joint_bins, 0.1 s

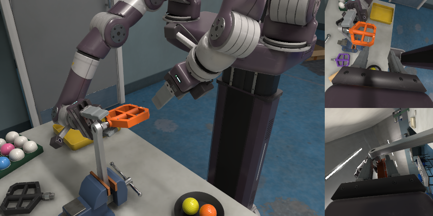R joints 1 94 15 39 -81 -106 -43, 528 16 252, -1 95 32, -24 31 -92, 37. L joints 10 25 23 107 56 50 34, 412 104 314, 0 -64 -77, -100 0 0, 55. Torso joints 848. Base. Camera 816 496 614, -60 -62 -51, -72 69 1

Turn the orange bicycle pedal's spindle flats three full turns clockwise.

129 118 133 136 122 135 124 100 128 128 128 128 128 128 128 150 128 128 128 128
